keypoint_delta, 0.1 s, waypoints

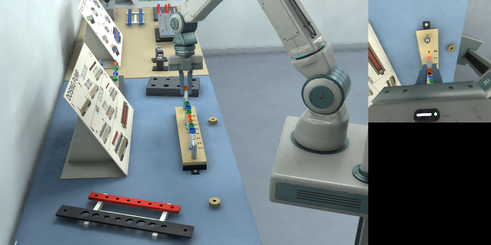R -1 716 1533, 2 98 -19, 100 -1 8, 12. Base. Camera 844, -1 48 88, 100 1 0

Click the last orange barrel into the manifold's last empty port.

R500529501512501502488501500 B500500500
